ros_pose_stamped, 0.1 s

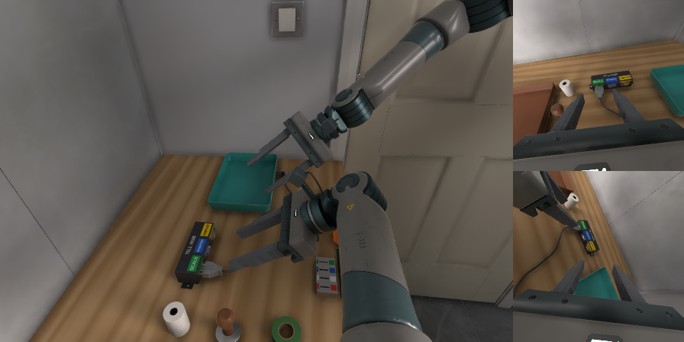R 689 207 155, 42 70 -58, 80 1 60, 69. L 586 360 107, 62 53 -58, 65 -76 0, 70. Camera 252 576 587, 63 -51 -59, -66 -75 -5
right_pose: {position: {x: 0.6891, y: 0.2068, z: 0.1550}, orientation: {x: -0.534, y: -0.709, z: -0.458, w: 0.051}}
right_gripper: {position: 0.0685}
left_pose: {position: {x: 0.5855, y: 0.3600, z: 0.1066}, orientation: {x: -0.833, y: -0.310, z: -0.429, w: 0.160}}
left_gripper: {position: 0.0696}

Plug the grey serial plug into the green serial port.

finished: true
